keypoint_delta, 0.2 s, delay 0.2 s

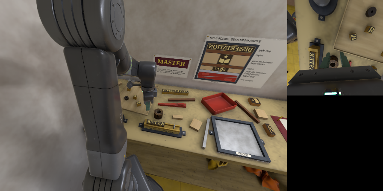R 20 528 481, 0 100 -1, -6 1 100, 32. Camera 604, 0 68 73, 100 0 0

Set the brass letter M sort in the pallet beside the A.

R453521563510499498490499504
